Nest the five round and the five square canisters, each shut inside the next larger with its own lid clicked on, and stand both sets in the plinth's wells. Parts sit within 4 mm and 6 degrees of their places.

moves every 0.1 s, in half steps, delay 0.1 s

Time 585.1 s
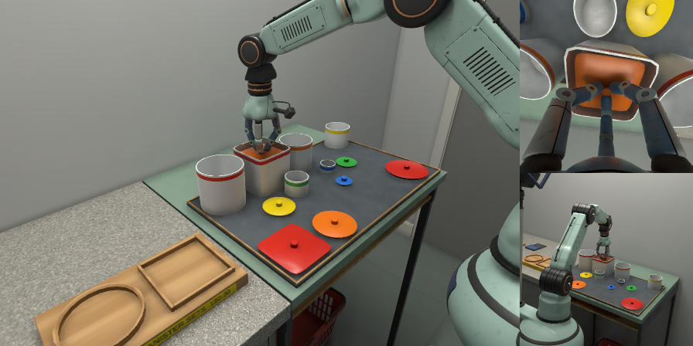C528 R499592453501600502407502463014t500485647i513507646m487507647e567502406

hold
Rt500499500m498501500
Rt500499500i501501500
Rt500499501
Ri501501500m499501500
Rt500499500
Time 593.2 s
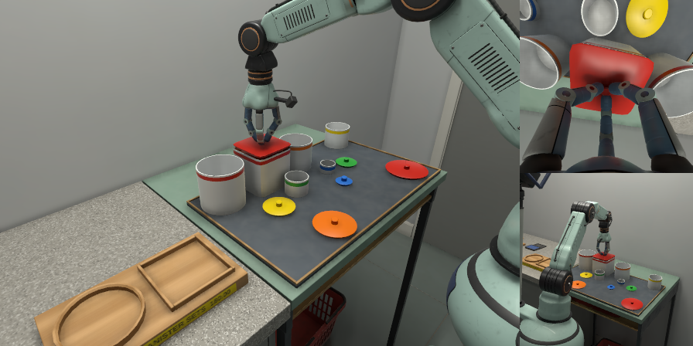C528 R499586453501600503409502459011t500487646i511506646m488507646e569499405

R500520500
R500522500
R500522500t500508496i492495496m510494495
R500520500t500509495i491494495m511494494
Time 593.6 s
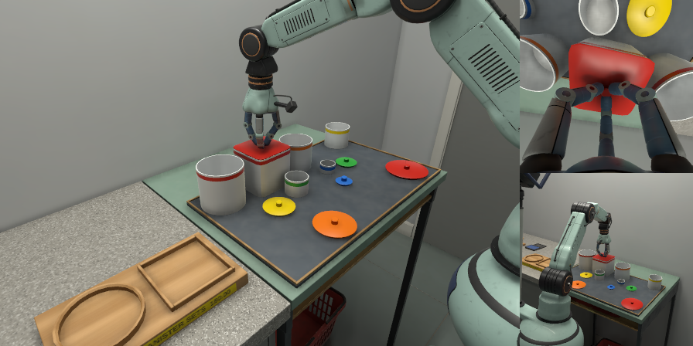C528 R499588453500600504409501459010t500487646i511506645m488507645e568500405

R500520502t500510495i488493494m513493493
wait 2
R500506502t500515492i482489488m519489488
R500494500t500521488i475486482m526485481
R500484500
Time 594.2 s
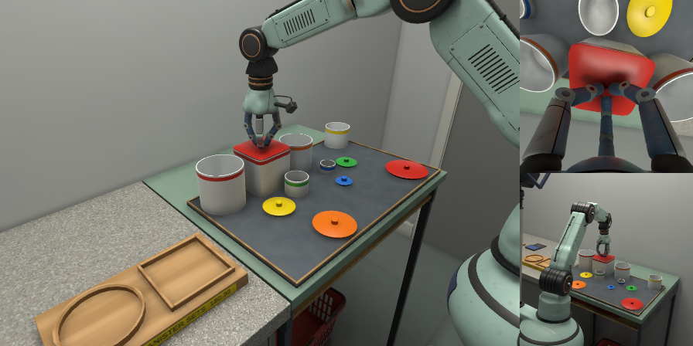C528 R499588453500600503409501459010t500487645i511506645m489507645e568500405

R500474500t500519489i477487484m523486483
R500454500t500520489i476486483m525485482
R500436500t500521487i475485481m526485480
R502410500
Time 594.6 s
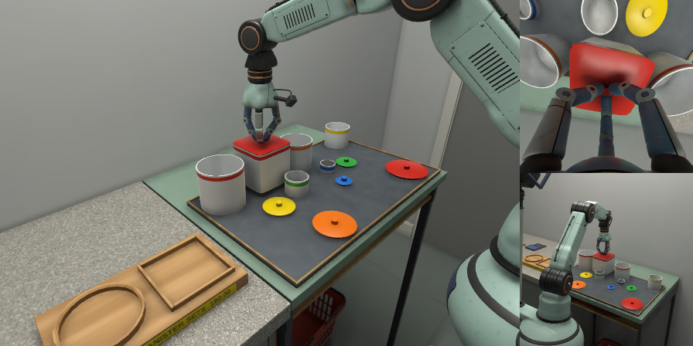C528 R499581453500600503409501459009t500488646i511506645m489507645e570498404

R501398498
R497396486
R494406475
R487420456
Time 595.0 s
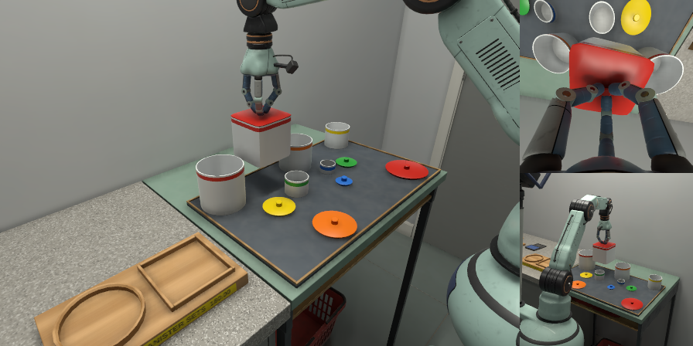C528 R498562452500600503409501459009t500488645i511506645m489507645e571496402

R481442439
R474468422
R469488409
R469502401
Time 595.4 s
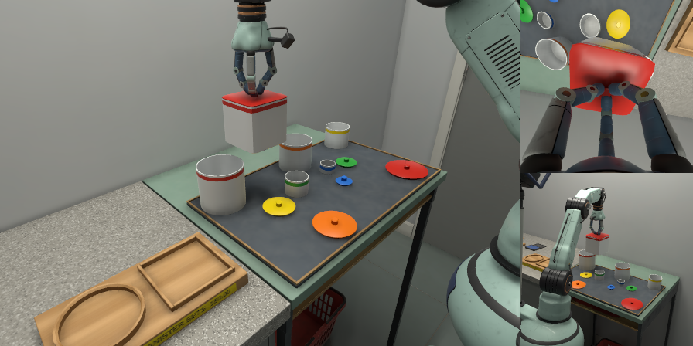C528 R494550439500600504409502459009t500488645i511506645m489507645e571494396

R466510397
R465514395
R468514397
R468514397
